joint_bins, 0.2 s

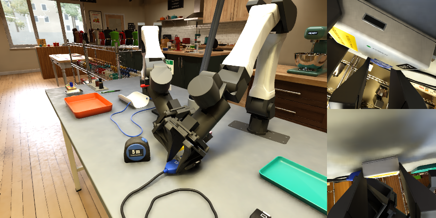R joints 53 40 84 11 72 -17, 370 175 21, 16 72 -67, -97 22 1, 54. L joints 6 3 138 -8 78 9, 433 221 21, 69 -27 -67, 13 96 -26, 35. Camera 738 474 330, -67 -64 -37, -69 72 -1

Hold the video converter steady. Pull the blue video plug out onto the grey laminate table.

128 128 128 128 127 127 151 121 134 120 138 98 91 85
